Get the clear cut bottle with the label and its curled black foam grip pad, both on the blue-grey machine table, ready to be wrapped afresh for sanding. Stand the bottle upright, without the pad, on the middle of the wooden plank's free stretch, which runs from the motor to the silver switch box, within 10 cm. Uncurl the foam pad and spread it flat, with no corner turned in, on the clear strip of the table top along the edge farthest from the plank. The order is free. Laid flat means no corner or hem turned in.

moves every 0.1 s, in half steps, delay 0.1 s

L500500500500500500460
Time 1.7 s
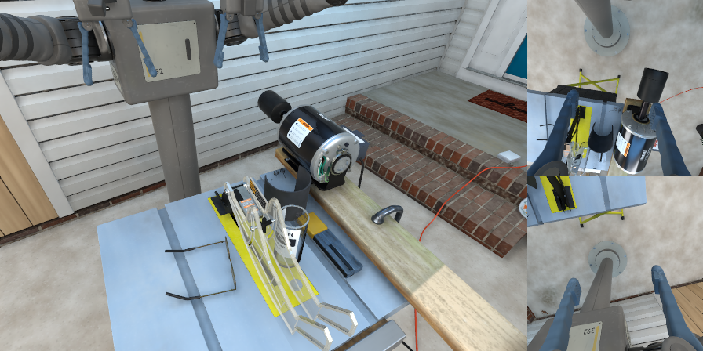C539 R422565418500600500412500452124e356530377 L490565454500600500588500548124e557522500

L505500487498494503460
L511500465496482507460
L521502431492468514500
L530504398489454519467
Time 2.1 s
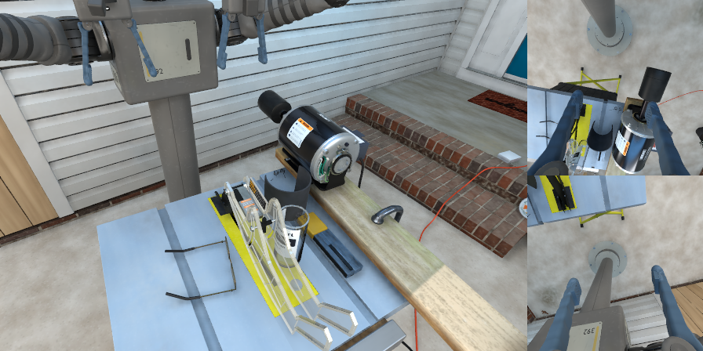C539 R422565418500600500412500452124e356530377 L491565451498600499585503553098e557522500

L540506373487444523500
L545508355488438525500
L548510346489436528500
L549512341489438531500
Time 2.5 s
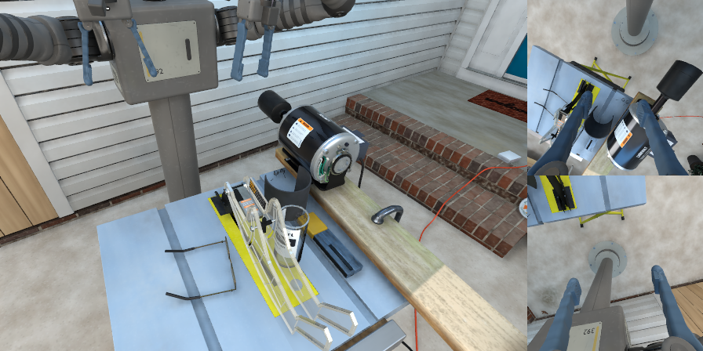C539 R422565418500600500412500452124e356530377 L498566428485598489560518578078e558530495

L551514341491440532500
L550518342493440533500
L550520342495440534500
L550524342496442535500
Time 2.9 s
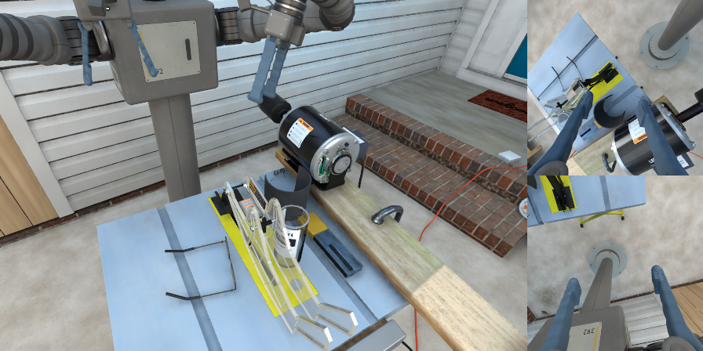C539 R422565418500600500412500452124e356529377 L505568405473594481530527591078e557536489

L549528341499442538500e470558428
L548532343501440539500e463560424
L547540345504438546500
L547548348506436550500
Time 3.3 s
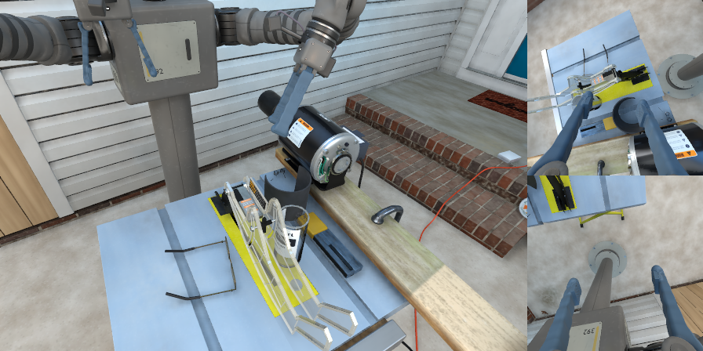C539 R422565418500600500412500452124e356529377 L513573379461587471492528596078e552544477

L544556357509436553500
L538562372511436557500
L529562399512444553500
L522554429511454545500
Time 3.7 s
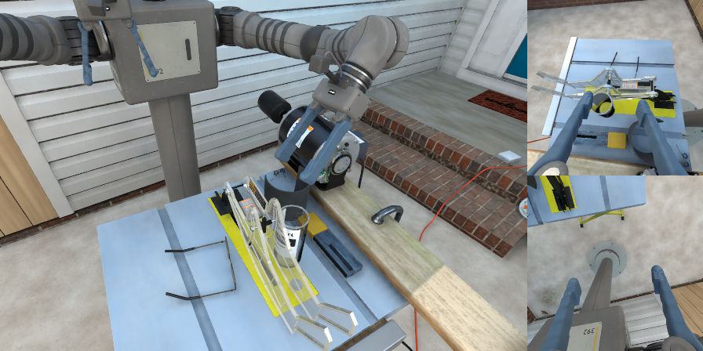C539 R422565418500600500412500452124e356529377 L520582356448576461453513587078e542553463

L513538457507470529500
L506520478503484515500
hold
hold
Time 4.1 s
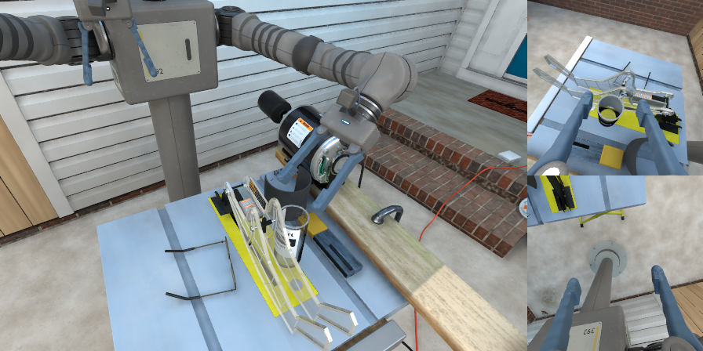C539 R422565418500600500412500452124e356530377 L522588349443568455438500579078e536558458

hold
hold
L498516496
L495534493
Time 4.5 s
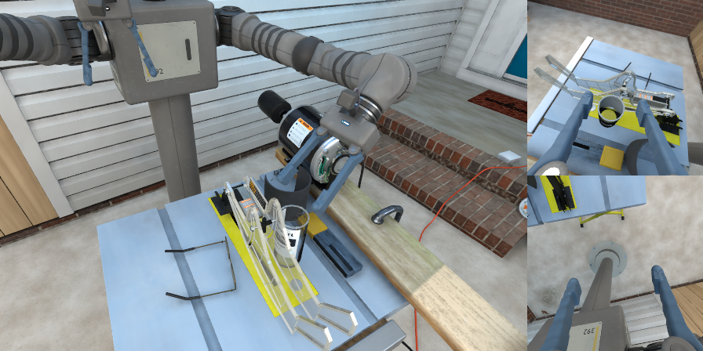C539 R422565418500600500412500452124e356530377 L522588349443568454438500578078e536559458

L492558491
L492570491
L493572492
L496568495
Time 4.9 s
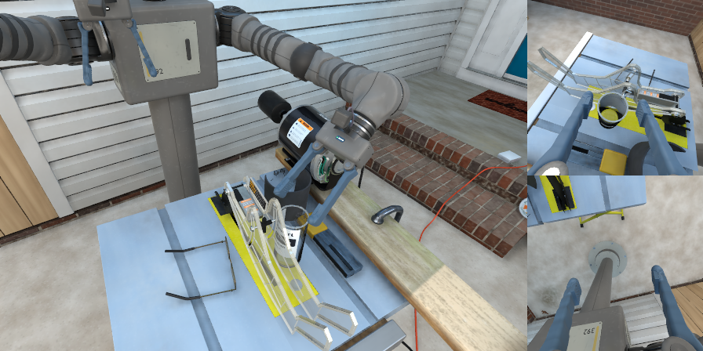C539 R422565418500600500412500452124e356530377 L521597348443568455438500578078e535563457

L498558496
L500550500
L500532500
hold
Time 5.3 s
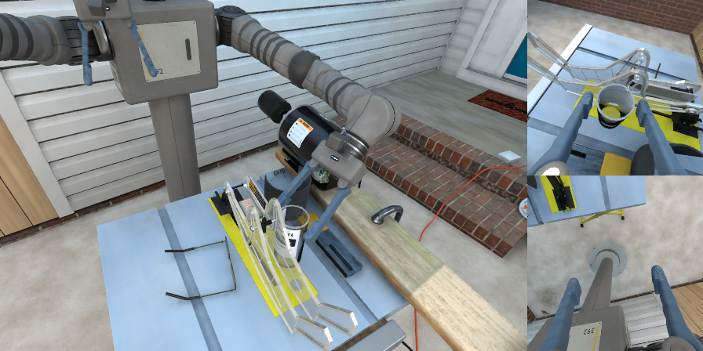C539 R422565418500600500412500452124e356530377 L521607347443568454438500578078e535568457

hold
hold
L500500500500500500474
hold
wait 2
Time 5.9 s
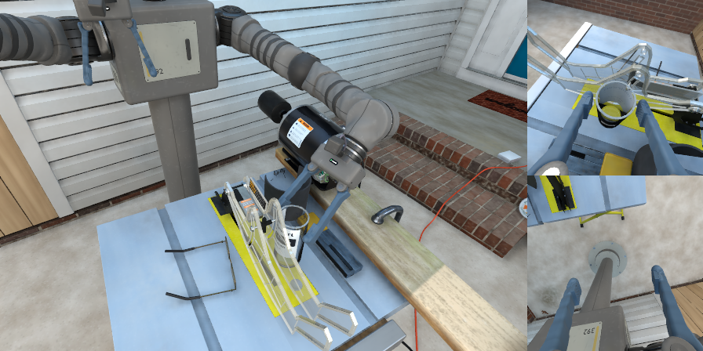C539 R422565418500600500412500452124e356530377 L521608347443568454438500578078e535569457

hold
hold
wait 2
L502476501
L505450503500498500500
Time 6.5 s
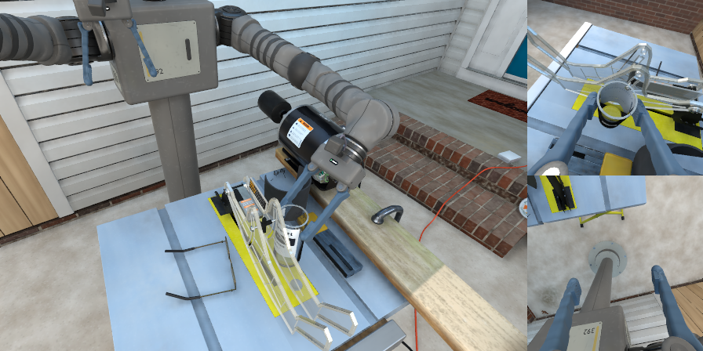C539 R422565418500600500412500452124e356530377 L521608347443568455438500578059e535569457

L515412506500494500500
L527388509500488500500
L562386505500466500500
L593400498500444500500
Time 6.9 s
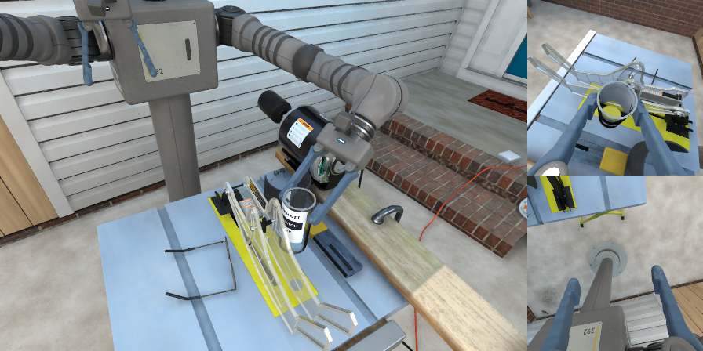C539 R422565418500600500412500452124e356530377 L523594348445568452434500575059e537564458

L624428492500422500500e561496562
L639446487497412501500
L644464485497408501500
L644474485497406501500
